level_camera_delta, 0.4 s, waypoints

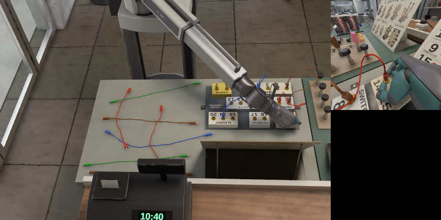R 417 1453 1143, 42 79 45, 64 9 -76, 8, tips 19 27 104, 18 68 105, 6 34 81, -8 29 73, -18 31 65. Base. Camera 1484, -7 76 64, 100 9 0

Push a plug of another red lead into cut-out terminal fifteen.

R480445481493504496504t498498499i500502500m500501504r500501503l500500505 B500500500
